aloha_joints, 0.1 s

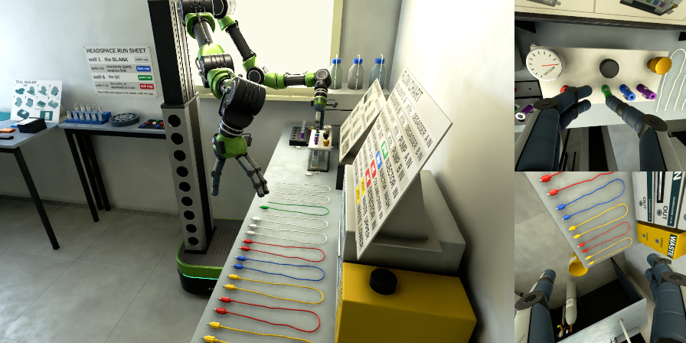R joints 65 58 39 -25 -108 -45, 339 -878 323, 17 -27 -95, 91 -33 26, 126, tips 0 -75 146, 12 74 147, -12 74 147. L joints -16 23 73 47 -89 100, 570 -27 177, -2 -12 -99, -16 -98 13, 19, tips 0 16 143, 12 -20 147, -12 -20 147. Torso joints 825. Base. Camera 499 -1583 757, -13 87 -47, 99 13 -3
[-0.286, 0.408, 1.274, 0.817, -1.552, 1.740, 0.15, 0.000, 0.016, 0.143, 0.012, -0.020, 0.147, -0.012, -0.020, 0.147, 1.137, 1.008, 0.684, -0.444, -1.877, -0.791, 1.00, 0.000, -0.075, 0.146, 0.012, 0.074, 0.147, -0.012, 0.074, 0.147, 0.825, 0.000, 0.000, 0.000]

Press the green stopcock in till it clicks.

[-0.267, 0.421, 1.317, 0.806, -1.690, 1.688, 0.23, 0.000, 0.026, 0.146, 0.012, -0.021, 0.147, -0.012, -0.021, 0.147, 1.138, 1.005, 0.695, -0.445, -1.883, -0.795, 1.00, 0.000, -0.075, 0.146, 0.012, 0.074, 0.147, -0.012, 0.074, 0.147, 0.825, 0.000, 0.000, 0.000]
